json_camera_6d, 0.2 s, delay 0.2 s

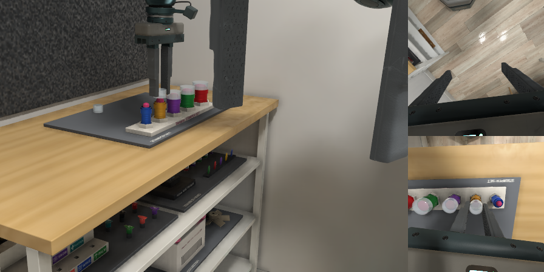R -111 -115 1149, -4 95 30, -60 22 -77, 31. L 62 -17 307, -3 95 30, 62 26 -74, 128. Base. Camera 341, 3 -95 -30
{"right": {"position": [-0.111, -0.115, 1.149], "rotation": [0.801, 0.207, -0.561, -0.597, 0.218, -0.772], "gripper": 0.031}, "left": {"position": [0.062, -0.017, 0.307], "rotation": [0.786, -0.162, 0.596, 0.617, 0.256, -0.744], "gripper": 0.128}, "base": [0.000, 0.000, 0.000]}

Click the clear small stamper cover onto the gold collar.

{"right": {"position": [-0.112, -0.104, 1.152], "rotation": [0.801, 0.208, -0.561, -0.597, 0.218, -0.772], "gripper": 0.000}, "left": {"position": [0.062, -0.017, 0.307], "rotation": [0.786, -0.161, 0.596, 0.617, 0.257, -0.744], "gripper": 0.128}, "base": [0.000, 0.000, 0.000]}
